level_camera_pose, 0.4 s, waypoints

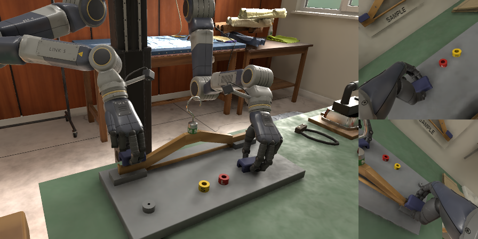R -104 367 582, 0 100 0, 50 0 -87, 30, tips 15 24 124, 23 68 125, 6 69 125, -10 43 56, -22 42 51. L 210 412 631, -20 98 -7, -33 0 94, 34, tips 15 -21 125, 24 -70 126, 6 -69 126, -10 -40 66, -21 -39 60. Base. Camera 455, 1 42 91, 100 -3 0
R474592395500600500550500413030t500500500i500500500m500500500r500500500l500500500 L552603408480598493467500594034t500500500i500500500m500500500r500500500l500500500 B500500500

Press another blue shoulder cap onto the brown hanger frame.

R474592395500600500550500413015t502530489i499484495m500486495l501499501 L552603408480598493467500594015t503467489i498516495m499513494r500500497l500500497
